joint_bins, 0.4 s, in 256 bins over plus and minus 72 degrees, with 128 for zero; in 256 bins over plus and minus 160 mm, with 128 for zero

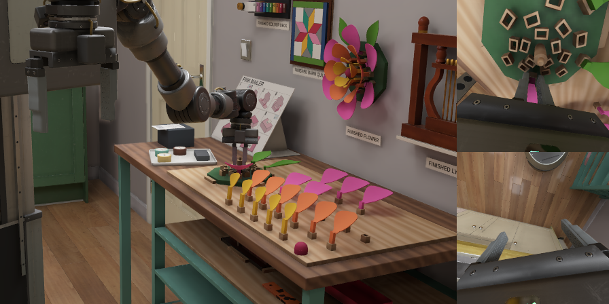R joints 124 36 -118 108 -75 24 159, 505 -278 1261, 0 0 -100, 0 100 0, 110. L joints 0 38 104 53 -17 -102 -141, 50 783 901, 12 -18 -98, 84 54 0, 17. Torso joints 927. Base. Camera 1203 -893 1432, -57 79 -23, 81 59 2

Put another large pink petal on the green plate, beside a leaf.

128 128 128 128 128 128 128 255 131 128 132 138 131 118 134 49 128 128 128 128
